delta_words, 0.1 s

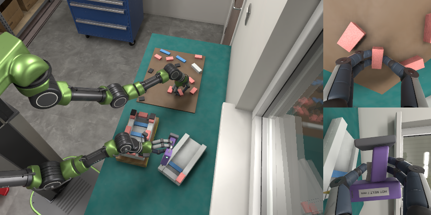R 43 1125 485, 98 16 11, 15 -99 2, 42, tips 0 -31 145, 12 30 147, -12 26 146. L 130 1275 935, 0 100 0, 95 0 31, 20, tips 0 19 144, 12 -18 146, -12 -18 146. Base. Camera 1302, 1 84 54, 100 -1 0

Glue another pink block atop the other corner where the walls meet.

R right 0 close 14t500506499i500496499m500496499 L up 12 near 2 close 15t500499500i500502500m500503499 B500500500
